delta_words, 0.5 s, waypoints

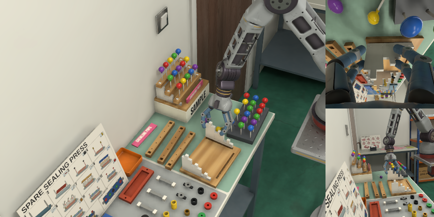R 135 1271 1243, -21 93 -30, 83 1 -55, 55, tips 19 -36 146, 18 35 147, -18 39 147, -18 -39 147. Base. Camera 1350, -4 68 73, 100 7 0

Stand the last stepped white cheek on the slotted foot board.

R down 2 tipnear 2t500500500i500500500m500460488r500540488
